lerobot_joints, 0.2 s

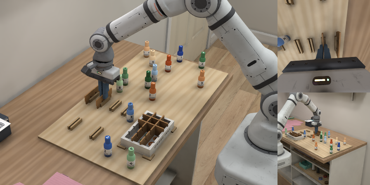R joints -15 38 90 1 52 -77, 631 158 46, -1 1 -100, 100 4 -1, 3. Torso joints 405. Camera -103 1093 894, 43 -69 -58, -84 -55 3
{"j1.pos": -15.3, "j2.pos": 38.2, "j3.pos": 89.6, "j4.pos": 0.6, "j5.pos": 52.4, "j6.pos": -77.3, "grip.pos": 3, "t1.pos": 405.0}

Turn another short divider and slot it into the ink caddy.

{"j1.pos": -15.3, "j2.pos": 36.8, "j3.pos": 89.2, "j4.pos": 0.6, "j5.pos": 54.3, "j6.pos": -76.9, "grip.pos": 0, "t1.pos": 405.0}
